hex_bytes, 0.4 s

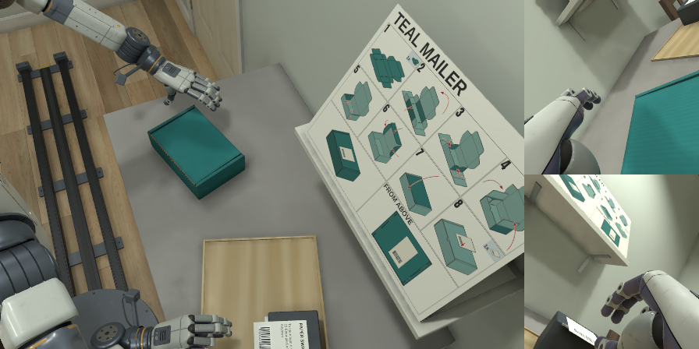R -83 978 263, 88 47 6, 47 -88 3, 23, tips 15 28 124, 24 66 125, 6 66 125, -10 40 66, -22 39 60. L -193 965 862, 30 94 -14, -86 33 40, 96, tips 15 37 106, 21 -130 107, 3 -131 108, -13 -131 104, -31 -125 83. Base. Camera 1096, 0 83 55, 100 0 0

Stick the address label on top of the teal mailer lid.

7AF7AB9947D87F97F8C3D800800800800800800800800800800800800800800800800800800800800800000800800800800800800800800800800800800800800800800800800
